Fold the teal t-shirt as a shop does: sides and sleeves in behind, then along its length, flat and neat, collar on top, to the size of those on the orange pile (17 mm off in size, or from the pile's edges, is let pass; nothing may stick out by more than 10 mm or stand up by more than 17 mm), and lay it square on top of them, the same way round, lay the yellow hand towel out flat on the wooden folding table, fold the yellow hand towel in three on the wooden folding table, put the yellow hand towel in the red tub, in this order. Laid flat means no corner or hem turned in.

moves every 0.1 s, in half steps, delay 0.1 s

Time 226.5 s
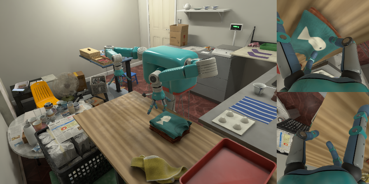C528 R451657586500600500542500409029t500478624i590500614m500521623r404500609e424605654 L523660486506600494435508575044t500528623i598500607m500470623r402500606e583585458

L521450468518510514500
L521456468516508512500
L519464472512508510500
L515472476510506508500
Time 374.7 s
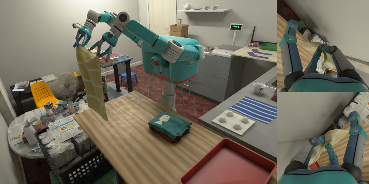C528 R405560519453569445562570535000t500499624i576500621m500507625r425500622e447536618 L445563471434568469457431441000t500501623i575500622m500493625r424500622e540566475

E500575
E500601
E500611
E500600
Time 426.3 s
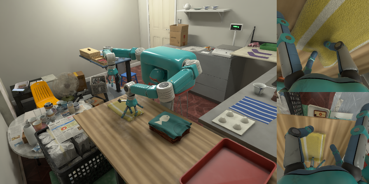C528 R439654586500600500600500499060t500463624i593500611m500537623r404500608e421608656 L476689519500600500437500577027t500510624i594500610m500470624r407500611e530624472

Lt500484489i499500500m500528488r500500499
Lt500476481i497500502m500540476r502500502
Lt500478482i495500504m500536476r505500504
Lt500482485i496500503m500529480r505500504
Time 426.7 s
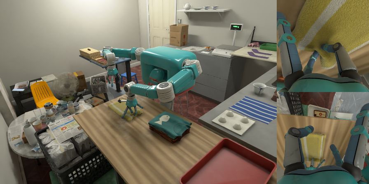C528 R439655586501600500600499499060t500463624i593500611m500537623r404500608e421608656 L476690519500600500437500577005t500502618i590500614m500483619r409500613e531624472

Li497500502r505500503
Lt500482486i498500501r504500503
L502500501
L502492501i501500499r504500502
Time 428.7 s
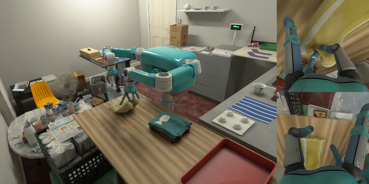C528 R438655586501600500600499499060t500463624i593500611m500537623r404500608e421608656 L473663522491599492434500575004t500501620i582500619m500484620r422500621e528607474

L496480505497498503500r501500500
Lr502500501
L502494501
hold
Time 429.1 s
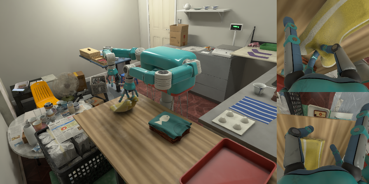C528 R439655586501600500600499499060t500463624i593500611m500537623r404500608e421608656 L472660523489599491433500575004t500501620i582500619m500484620r424500622e527606474

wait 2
E501499
E514493
E541480
E576464
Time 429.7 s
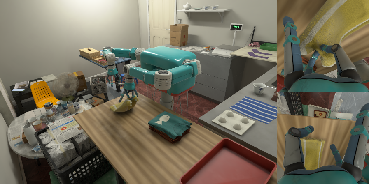C528 R439655586501600500600499499060t500463624i593500611m500537623r404500608e421608656 L472660523489599491433500575004t500501620i582500619m500484620r425500622e528606474

E607449
E629440
E636436
E630439
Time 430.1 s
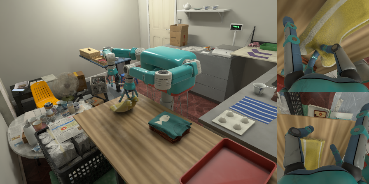C528 R438655586501600500600499499060t500463624i593500611m500537623r404500608e421608656 L472660523489599491433500575004t500501620i583500619m500484620r425500622e528606474

E608449
E575465
hold
hold
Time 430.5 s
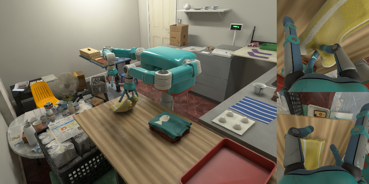C528 R439655586501600500600499499060t500463624i593500611m500537623r404500608e421608656 L472660523489599491433500575004t500501620i583500619m500484620r425500622e528606474

hold
hold
hold
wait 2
L498484504502498500500
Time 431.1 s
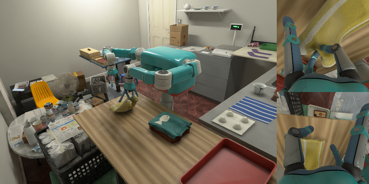C528 R439655586501600500600499499060t500463624i593500611m500537623r404500608e421608656 L472660523489599491433500575004t500501620i583500619m500484620r425500622e528606474

L496468506502496500500
L496458506504494500500
L496454506504492502500
L494450504504492502500
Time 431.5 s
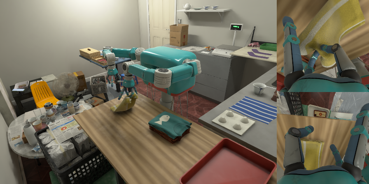C528 R438655586501600500600499499060t500463624i593500611m500537623r404500608e421608656 L471654523490599493431498572004t500501620i583500619m500484620r425500622e527603475

L494446504504492500500
L496444504506490500500
L496442504506488500500
L498442502506488500500
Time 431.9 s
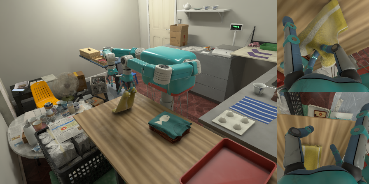C528 R439655586501600500600499499060t500463624i593500611m500537623r404500608e421608656 L469641524489599496425494566003t500501620i583500619m500484620r425500622e527596476

L498442500506488502500
L500444500506486504500
L500446498506482506500
L500448494505478510500
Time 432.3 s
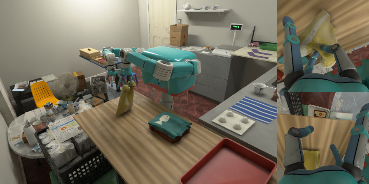C528 R439655586501600500600499499060t500463624i593500611m500537623r404500608e421608656 L469629524487599500419490558003t500501620i583500619m500484620r425500622e529591476

L501448490505476512500
L503450484505474514500
L503452480505474516500
L504456476505474514500
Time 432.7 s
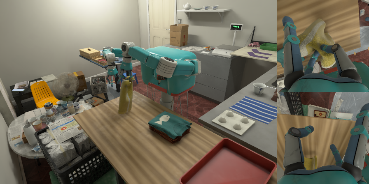C528 R439655586501600500600499499060t500463624i593500611m500537623r404500608e421608656 L469619520477597500411479541003t500501620i583500619m500484620r425500622e533586474

L504458474505474514500
L502462472505476514500
L502464470503476514500
L504466470503478512500
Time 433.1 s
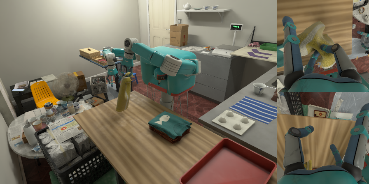C528 R439655586501600500600499499060t500463624i593500611m500537623r404500608e421608656 L468612515468595499408469526003t500501620i583500619m500484620r425500622e538584471

L506470470503480510500
L506476470503482510500
L506478472503484510500
L506482476503486508500
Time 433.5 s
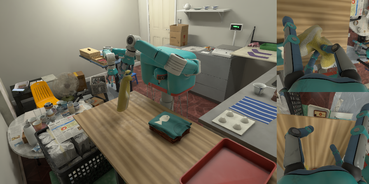C528 R439655586501600500600499499060t500463624i593500611m500537623r404500608e421608656 L469607508461592496408462511003t500501620i583500619m500484620r425500622e543582468

L503484480502486506500
L503490490502492504500
hold
hold
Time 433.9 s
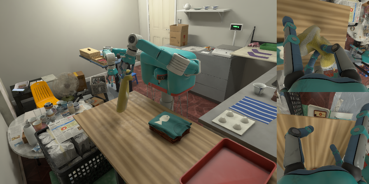C528 R439655586501600500600499499060t500463624i593500611m500537623r404500608e421608656 L469604505458590495409458504003t500501620i583500619m500484620r425500622e546582466

hold
hold
hold
hold
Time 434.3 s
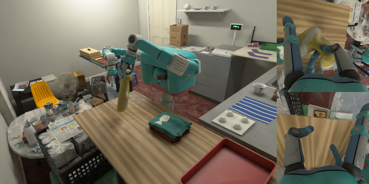C528 R439655586501600500600499499060t500463624i593500611m500537623r404500608e421608656 L469604505458591495409458504003t500501620i583500619m500484620r425500622e546582466

L507496488500498502500
L512494477498494504500
L516494469498492506500
L518494467500492506500
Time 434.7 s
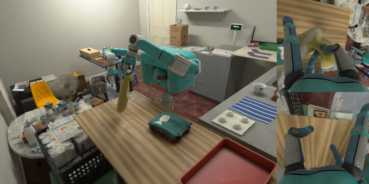C528 R439655586501600500600499499060t500463624i593500611m500537623r404500608e421608656 L471604500456589492410456502003t500501620i583500619m500484620r425500622e550582464

L518494465500494504500
L521494461500492504500
L523494457498490506500
L525494456498490506500
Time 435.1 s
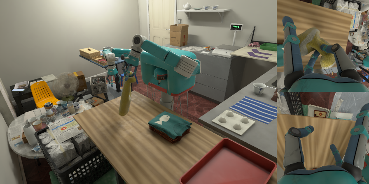C528 R438655586501600500600499499060t500463624i593500611m500537623r404500608e421608656 L475603493454588490412453497003t500501620i583500619m500484620r425500622e555583461

L525494452498490506500
L528494450499490508500
L530494448499490508500
L530496446497490508500
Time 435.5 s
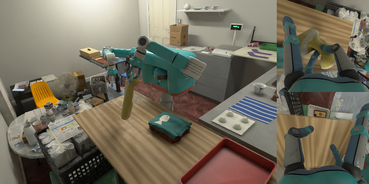C528 R438655586501600500600499499060t500463624i593500611m500537623r404500608e421608656 L480603482450585485415449492003t500501620i583500619m500485620r425500622e564584458

L532496444497488508500
L534496442497488508500m500530478e557504490
L536494440497488508500e561502492
L538496441497488508500
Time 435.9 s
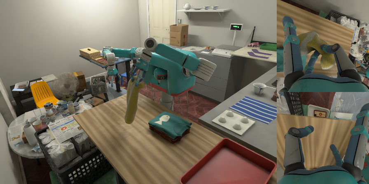C528 R438654586501600500600499499060t500463624i593500611m500537623r404500608e421607656 L486602469447582479418444486003t500501620i583500619m500485620r425500622e575586455

L538496439499486508500
L538496437499486508500
L540496437497486508500
L542496437497486510500
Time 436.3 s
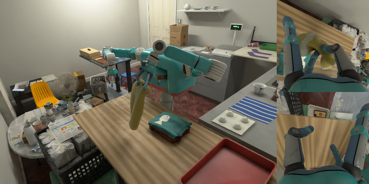C528 R439655586501600500600499499060t500463624i593500611m500537623r404500608e421607656 L495602453444578472424438478003t500501620i583500619m500485620r425500622e591588454

L545496435497486510500
L545496435497488510500
L547496433497488508500
L547498433498488506500
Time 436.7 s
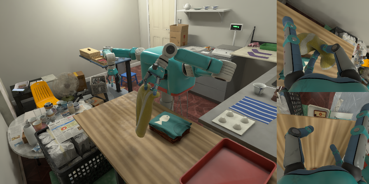C528 R439655586501600500600499499060t500463624i593500611m500537623r404500608e421607656 L505602438442574465431433472003t500501620i583500619m500485620r425500622e603590456

L547498435498490506500t500479482
L549498435498492504500
L551498433500494500500
L551498433500494500500
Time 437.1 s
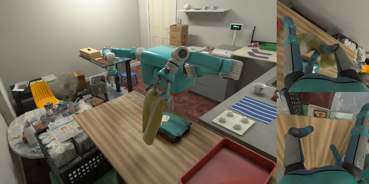C528 R439654586501600500600499499060t500463624i593500611m500537623r404500608e421607656 L514602426443572461434431470003t500501620i583500619m500485620r425500622e610590458

L551500433498494500500
L551500435498494500500
L551500435498494502500
L551502435498494502500
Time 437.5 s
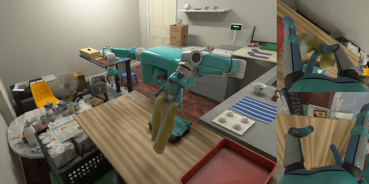C528 R439655586501600500600499499060t500463624i593500611m500537623r404500608e421607656 L526603409444572458436431467003t500501620i583500619m500485620r425500622e617590461

L550504437498494500500
L550502439500494500500
L550502441500494502500
L550502443498494502500
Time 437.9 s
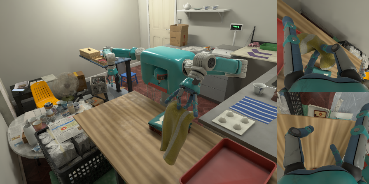C528 R439655586501600500600499499060t500463624i593500611m500537623r404500608e421607656 L537604395446571456437431465003t500501620i583500619m500485620r425500622e619591462

L550502443498494500500
L548502445498494500500
L546504447
L545504451500496500500
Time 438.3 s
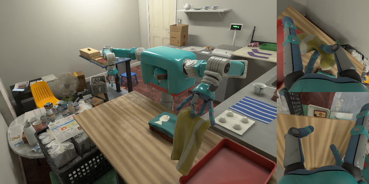C528 R439655586501600500600499499060t500463624i593500611m500537623r404500608e421607656 L546605384448571453438430464003t500501620i583500619m500485620r425500622e619591461

L543502453498494500500
L541502455e488502493
L539502457498496502500e486500493
L539502461
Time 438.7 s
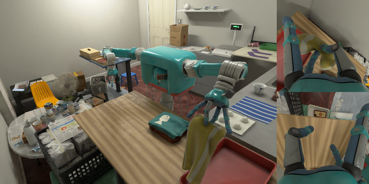C528 R439655586501600500600499499060t500463624i593500611m500537623r404500608e421607656 L556607373449570451440430463003t500501620i583500619m500485620r425500622e616592460

L537502464500496500500
L534500466500496500500
L530500468498496500500
L526500474
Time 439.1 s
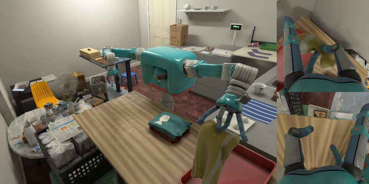C528 R439654586500600500600500499060t500463624i593500611m500537623r404500608e421608656 L563608365450570449440430461003t500501620i583500619m500485620r425500622e611594457

L515500485
L506498496500498502500
hold
hold
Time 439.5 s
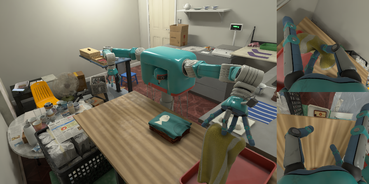C528 R439655586501600500600499499060t500463624i593500611m500537623r404500608e421608656 L565608363450570449441429461003t500501620i583500619m500485620r425500622e610594457

L500496502500500500500
hold
hold
L502496500
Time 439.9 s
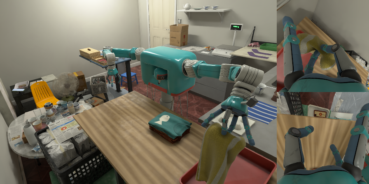C528 R439655586501600500600499499060t500463624i593500611m500537623r404500608e421608656 L565608363450570449441430461003t500501620i583500619m500485620r425500622e610594457

hold
hold
hold
hold
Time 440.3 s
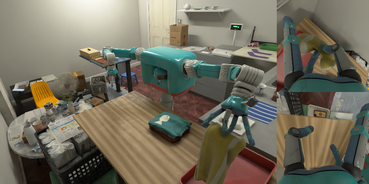C528 R439655586501600500600499499060t500463624i593500611m500537623r404500608e421608656 L565608363450570449441430461003t500501620i583500619m500485620r425500622e610594457

hold
hold
hold
hold
